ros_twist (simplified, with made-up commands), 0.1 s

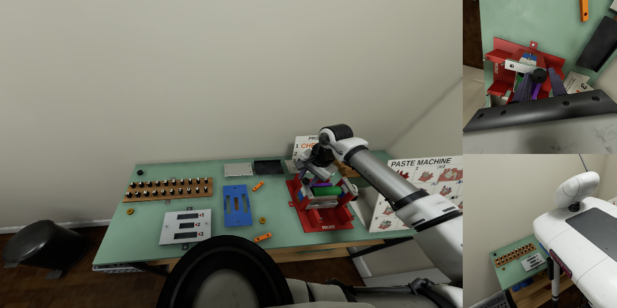R 560 -322 148, 1 0 -100, 86 51 1, 35. Base. Camera 249 -6 656, 68 -5 -73, -8 -100 0

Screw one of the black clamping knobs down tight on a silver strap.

twist: {linear: {x: 0.000, y: 0.000, z: 0.000}, angular: {x: 0.00, y: 0.00, z: -0.02}}
gripper: {position: 0.017}
cmd_vel: {linear: {x: 0.000, y: 0.000}, angular: {z: 0.00}}
